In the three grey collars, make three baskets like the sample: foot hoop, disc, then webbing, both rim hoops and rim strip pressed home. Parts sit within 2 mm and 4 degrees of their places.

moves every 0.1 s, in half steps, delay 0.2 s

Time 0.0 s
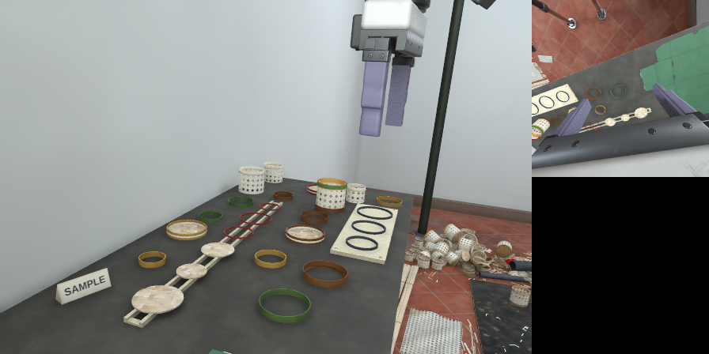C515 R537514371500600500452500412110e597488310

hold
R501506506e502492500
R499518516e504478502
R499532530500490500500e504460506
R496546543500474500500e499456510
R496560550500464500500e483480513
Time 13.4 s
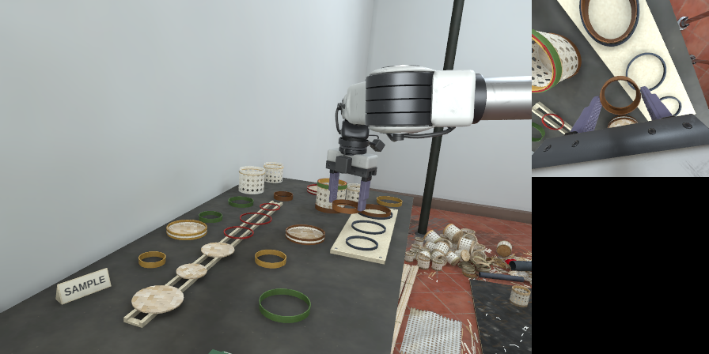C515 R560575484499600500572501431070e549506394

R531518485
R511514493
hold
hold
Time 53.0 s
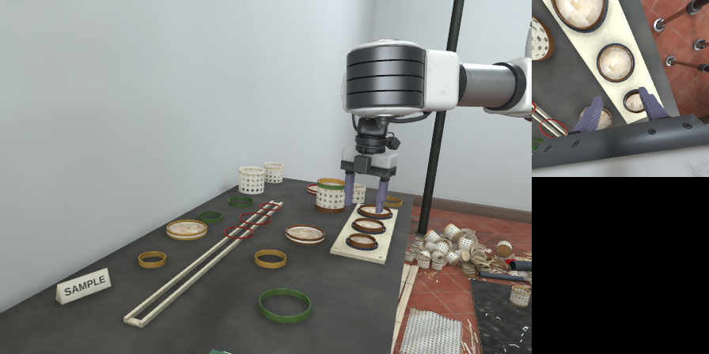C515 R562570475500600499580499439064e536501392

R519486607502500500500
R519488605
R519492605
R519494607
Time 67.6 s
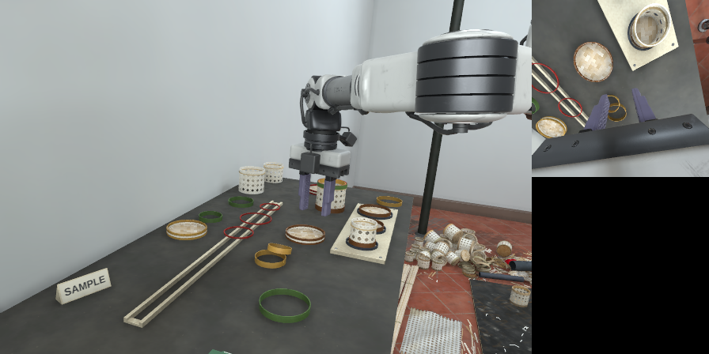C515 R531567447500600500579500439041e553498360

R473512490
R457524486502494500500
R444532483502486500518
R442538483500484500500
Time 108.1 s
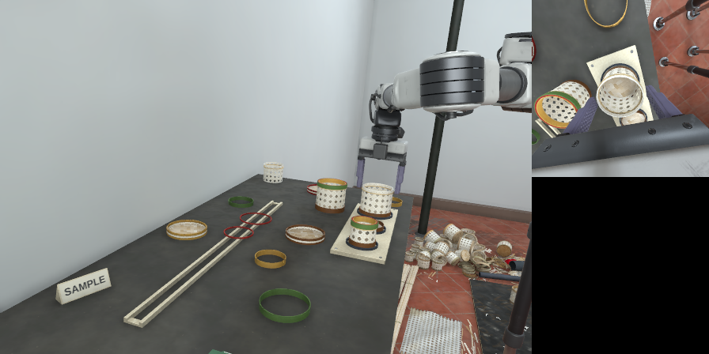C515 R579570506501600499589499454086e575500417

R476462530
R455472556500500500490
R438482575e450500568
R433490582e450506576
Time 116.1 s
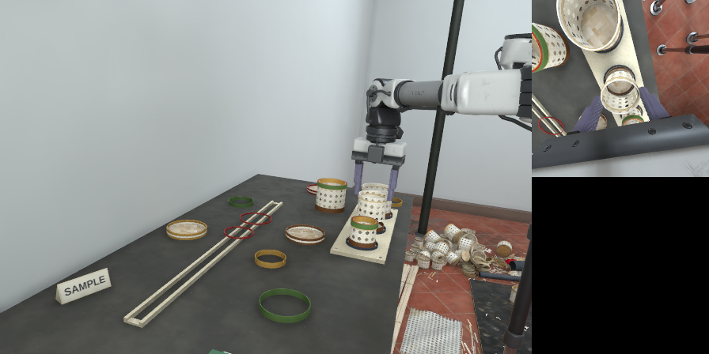C515 R569567479500600500589500454065e602500395

R498526504
R500518502
R500514500
R500516500
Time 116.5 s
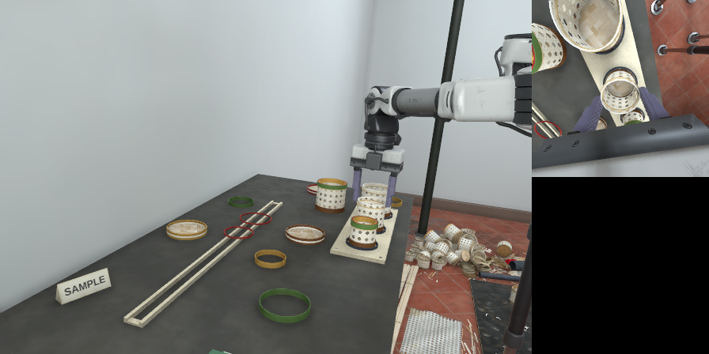C515 R569572479500600500589500454065e601503396

R500516500
R500520500500500498505
R498520500
hold
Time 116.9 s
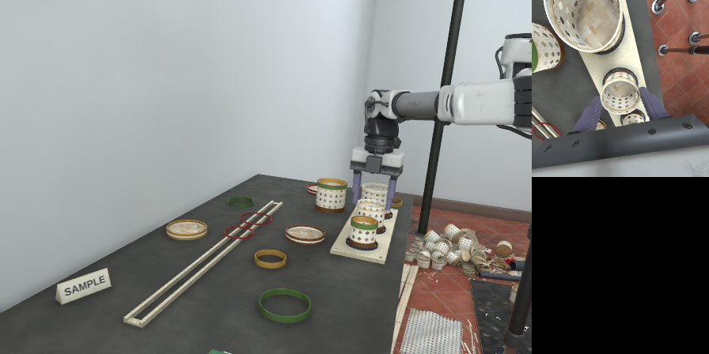C515 R569573479501600500589499454065e601503396

R500518500500500500500
hold
hold
hold
R500510500
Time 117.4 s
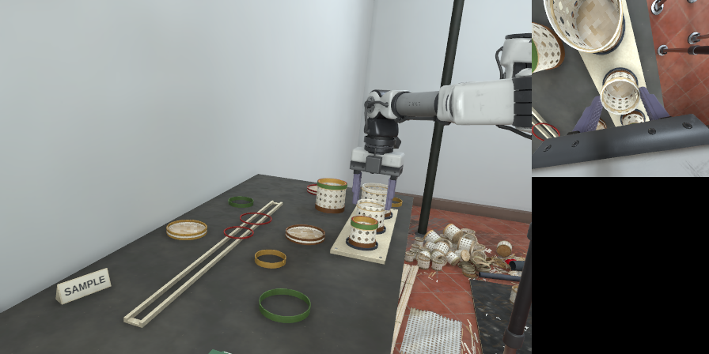C515 R569573479501600500589499454065e601503396

R500504500500500500510
R500502500500500500509
hold
hold
hold
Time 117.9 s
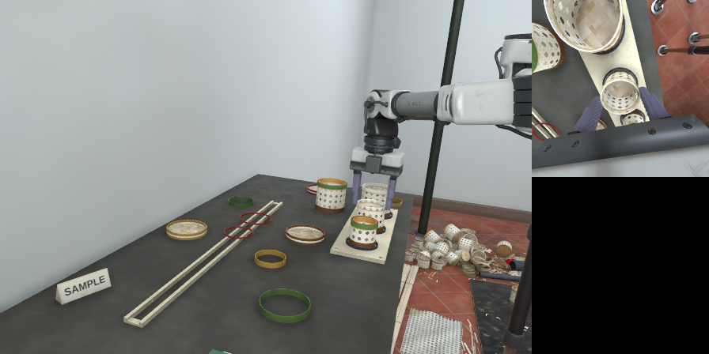C515 R569573479501600500589499454065e601503396

hold
hold
hold
R500484500
R501468508e496494502
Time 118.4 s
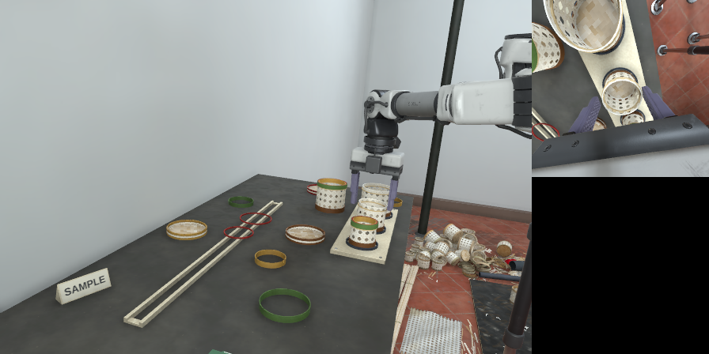C515 R569573479501600500589499454074e601503396

R507462534e471490514
R517466563500500500509e441490535
R529474582500500500500e422494553
R536480593e413496564
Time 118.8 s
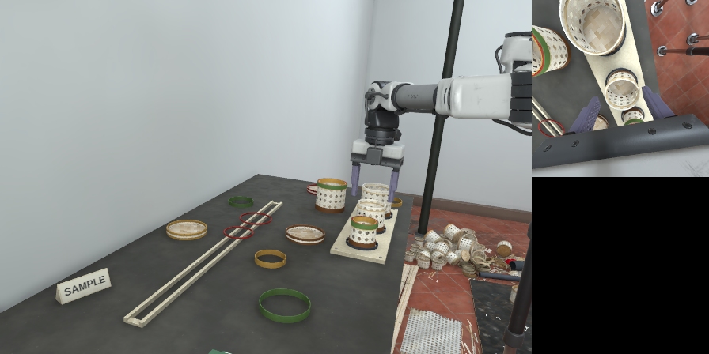C515 R570567484501600500589499454074e595501399

R542490597e410506576
R544496597
R546502596
R546508594
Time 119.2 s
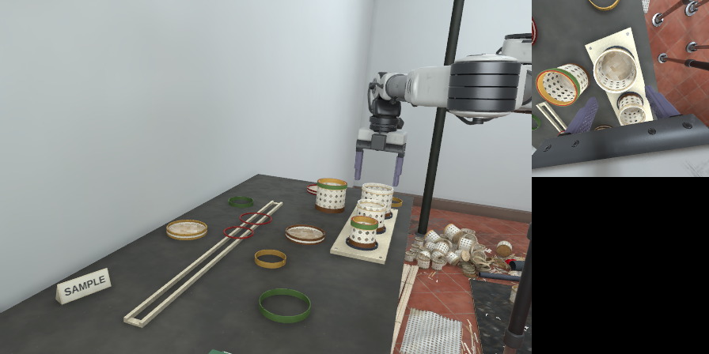C515 R578563503500600500589499454083e576501416

R548514592
R548522590
R549534586e454532616
R547546578
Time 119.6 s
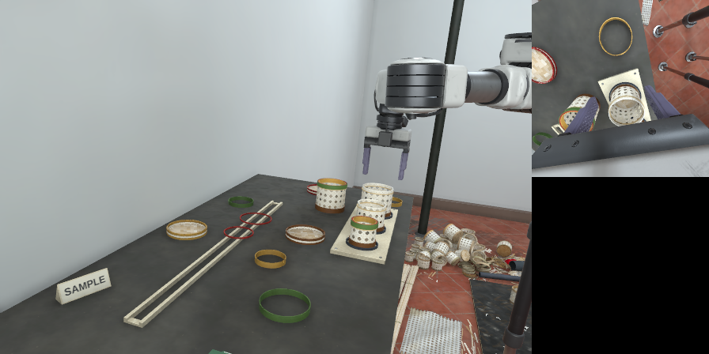C515 R588565523500600499589499454083e561503440

R539556559
R529560538
R520550518
R509536507
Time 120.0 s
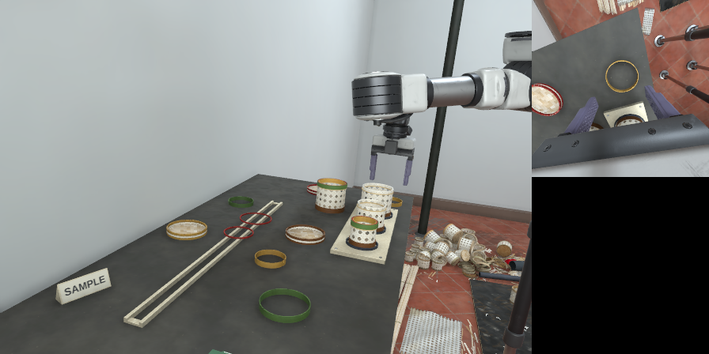C515 R597576538500600499589499454083e556511459

R502518500
hold
hold
R500500500
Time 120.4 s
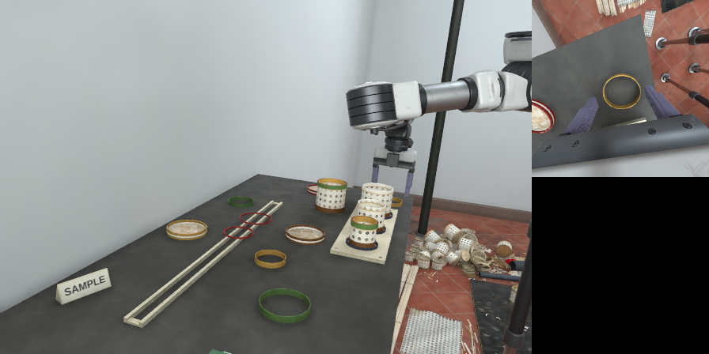C515 R598582539500600500589500454083e556514460

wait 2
R500506496
R499512492
R499518494
R500518498
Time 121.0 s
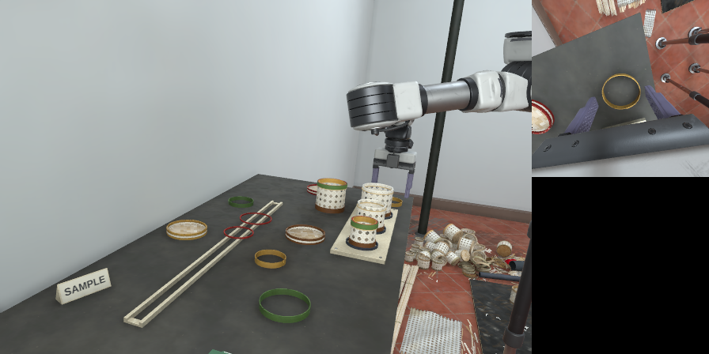C515 R598583538500600500589500454083e556514459

R500516500
R500512500
hold
hold
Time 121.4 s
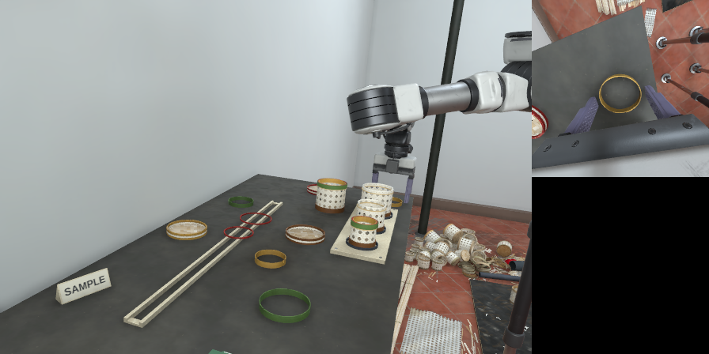C515 R598586538500600500589500454083e556515459

R500500500500500500482
hold
hold
hold
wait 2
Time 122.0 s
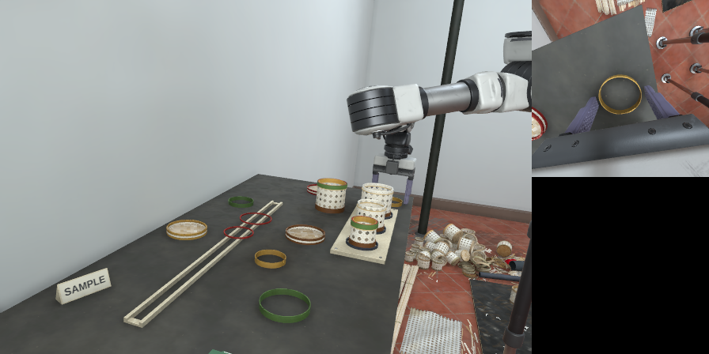C515 R598587538500600500589500454072e556516459

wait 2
R500480500500500500490
R500458496
R493432487e498468480
R486416475e503462464
